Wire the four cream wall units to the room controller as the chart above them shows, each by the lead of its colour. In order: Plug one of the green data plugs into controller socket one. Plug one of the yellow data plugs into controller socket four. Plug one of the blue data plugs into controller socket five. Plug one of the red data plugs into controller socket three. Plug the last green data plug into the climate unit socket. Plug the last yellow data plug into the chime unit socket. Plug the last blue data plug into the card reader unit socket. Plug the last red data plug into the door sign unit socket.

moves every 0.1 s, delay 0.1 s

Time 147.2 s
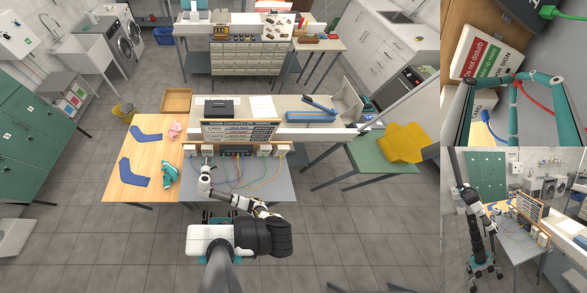C560 R473776379500555584500584445007t500495696i511505698m488505698e554743281 E500560

R500499505498498501500
R500499506i466490484
R499499506
R499499506
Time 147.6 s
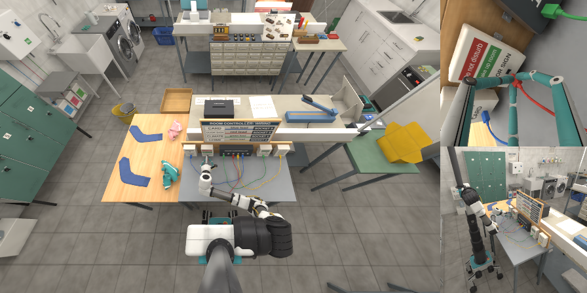C560 R473776380498556582500583444007t500495697i511505698m488505698e555742282 E500560

R499498506
R500499506t500510496m534490484
R500499507
hold
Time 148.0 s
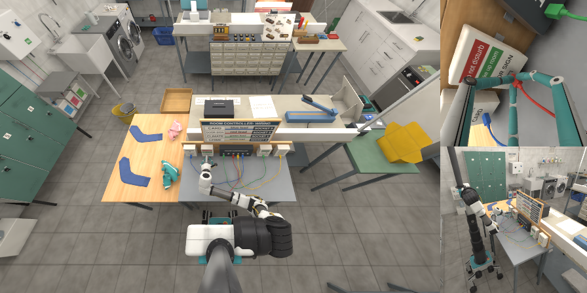C560 R473776383498557582500582443007t500496696i511505698m488506698e554742283 E500560

R499499504t500509497
hold
hold
hold
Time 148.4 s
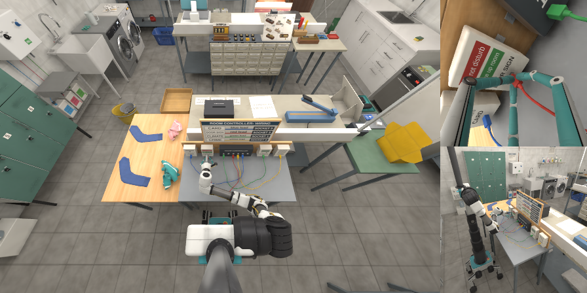C560 R473776384498557582500582443007t500496696i511506698m488506698e554742284 E500560

R499499501t500504498i482494493m518494493
R499499499t500499500i500500501m500500501
Ri501500500m499500500
R499500497501500500500t500499500i501501500m499501500
R499501491505501500500t500498500i501501499m499501499
R499503485510502499500
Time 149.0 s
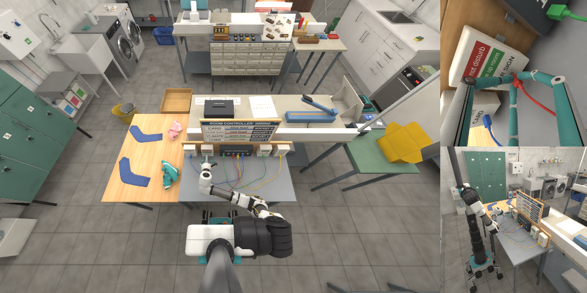C560 R473776382498555583500583445012t500494696i513507699m486507699e554742282 E500560

R498505481513502499500
R498507481514502499500
R498505487510501499500t500497500i499500500
Rt500497501m502499501
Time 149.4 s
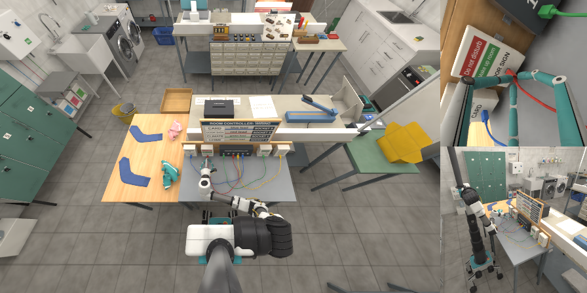C560 R473777378501543590499590457014t500493696i514507698m485508698e555743279 E500560

Rt500495502i500500501m501500501
Rt500496503i500500501
Rt500500502i497499501m504498500
Rt500503501i496498500
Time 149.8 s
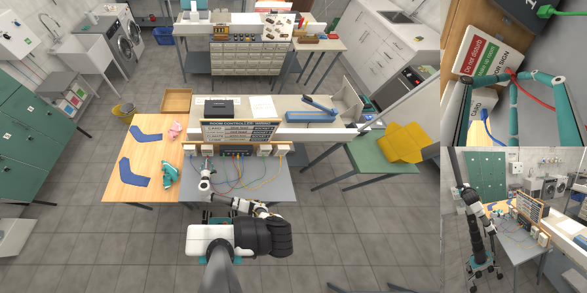C560 R473777377501541591500591459017t500487699i513507699m487508699e555744278 E500560

Rt500504500i496498500m504498500
Rt500503499i496498499m503498499
Rt500510496i487493495m512493495
Rt500502499i497498499m503499499
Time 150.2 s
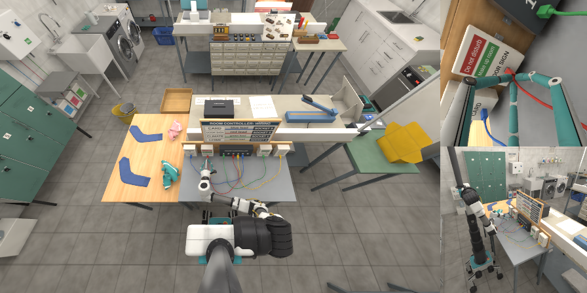C560 R473777377501541591500591459004t500493698i507504699m492504698e555744278 E500560

R499499503t500505499i493496498m507496498
R499498506
R499497510i493496497
R499496513t500505499i491494497m509494497
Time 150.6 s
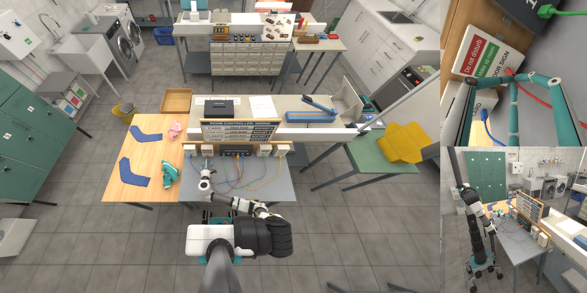C560 R473777378501541591500591459003t500495698i507505699m492505699e555744278 E500560

R500496515t500505498i490493496m510493496
R500496515t500504499i488491495m512493495
R500496515t500499500i491493496m508495497
R500496515t500498501i491493497
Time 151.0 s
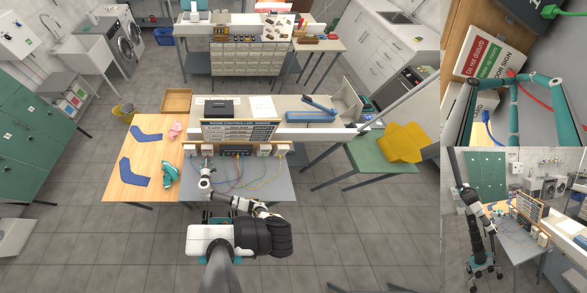C560 R472776381501542591500591458002t500501696i508508699m493506698e554743281 E500560

hold
Rt500499501
hold
hold
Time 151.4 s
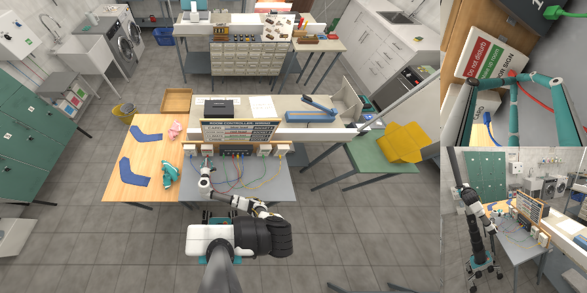C560 R472776382501542591500591458001t500500696i509507699m493505698e554743281 E500560

R500501506
R500502502
R500503499t500494502i495495498m503498499
R500502496t500486503i504501500m495503500
R500500494t500481503i509506500m490507501
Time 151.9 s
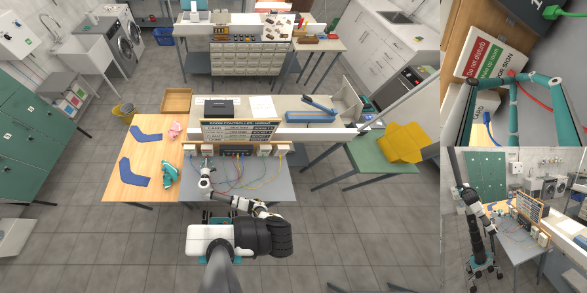C560 R472776380501541591500591459002t500497697i509504699m492503699e554743279 E500560

R500497492t500491503i502503501m497503501
R500493491t500495501i504502501m496503501
R499489489t500493500i507503500m494504500
R499482484t500486500i512507500m488507500e505500497
